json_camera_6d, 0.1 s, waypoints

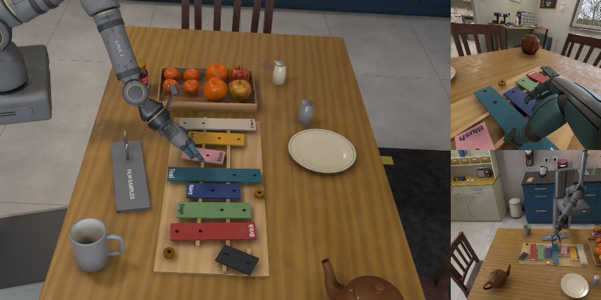R -75 3 1446, 52 47 71, 39 60 -69, 38, tips 12 4 105, 13 73 106, 5 37 63. Base. Camera 1027, 5 -76 -64
{"arm": {"position": [-0.075, 0.003, 1.446], "rotation": [0.756, -0.641, -0.131, 0.393, 0.605, -0.693], "gripper": 0.038, "thumb": [0.012, 0.004, 0.105], "index": [0.013, 0.073, 0.106], "middle": [0.005, 0.037, 0.063]}, "base": [0.000, 0.000, 0.000]}

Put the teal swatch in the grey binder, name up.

{"arm": {"position": [-0.052, 0.026, 1.459], "rotation": [0.806, -0.536, -0.251, 0.191, 0.637, -0.747], "gripper": 0.037, "thumb": [0.013, 0.005, 0.105], "index": [0.013, 0.073, 0.106], "middle": [0.005, 0.037, 0.063]}, "base": [0.000, 0.001, 0.000]}
